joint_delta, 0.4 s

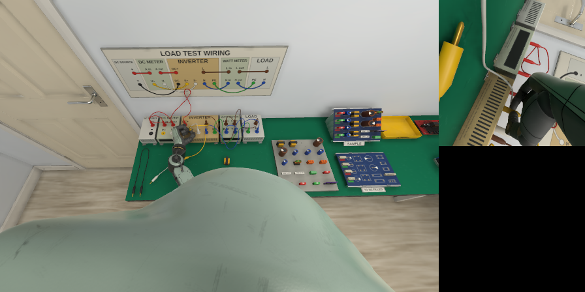R joints -48 1 85 -72 -35 0, 575 310 76, 87 -38 -31, 41 91 2, 0, tips 19 45 129, 24 66 132, 8 54 76, -14 52 67. Torso joints 722. Base. Head 15 61. Camera 92 17 884, 46 12 -88, 26 -97 0

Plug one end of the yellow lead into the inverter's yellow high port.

R499498507515496485500t504503497i501498495m500498509r500499506 B500500500 E501500
